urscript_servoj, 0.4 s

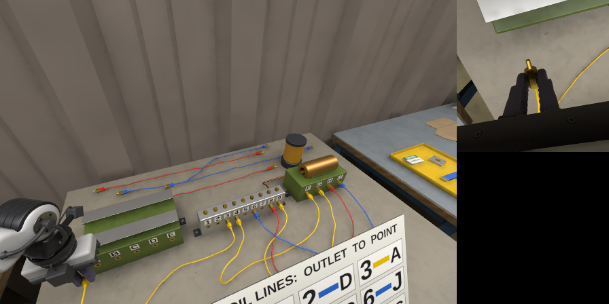R joints -96 102 91 129 -99 -82 -31, 559 198 111, 0 0 -100, -1 -100 0, 15. Torso joints 673. Base. Camera 251 -32 628, 74 -30 -61, -37 -93 0
servoj([-1.6825, 1.7874, 1.5839, 2.2433, -1.7318, -1.4276, -0.5399])
rq_move(221)
set_torso([0.673])
set_base([0.000, 0.000, 0.0000])

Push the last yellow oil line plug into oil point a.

servoj([-1.5943, 1.7242, 1.7169, 2.1802, -1.6086, -1.3608, -0.5641])
rq_move(255)
set_torso([0.671])
set_base([0.000, 0.000, -0.0001])
